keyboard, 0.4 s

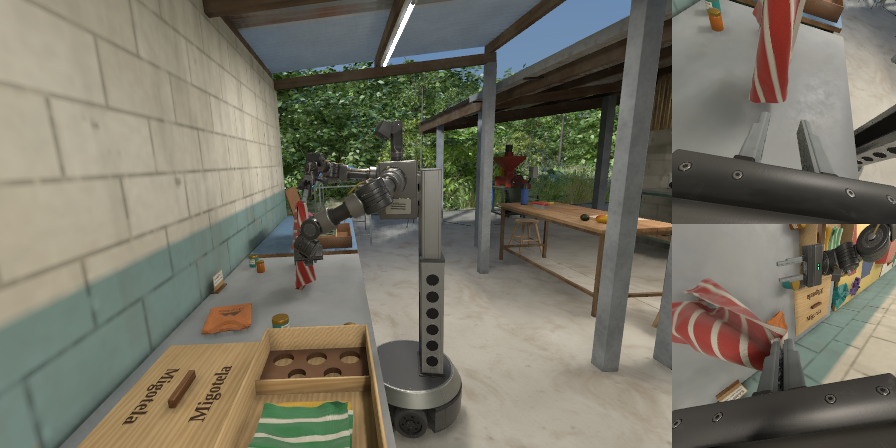R -163 175 1514, -17 68 -72, 14 -70 -70, 2. L -130 397 1276, -5 55 84, 100 0 6, 34. Base. Camera 602, -1 19 98, 100 5 0

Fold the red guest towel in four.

R> d9 f21 w40 i8 q9 j8 x1 L> f5 w22 k4 e1
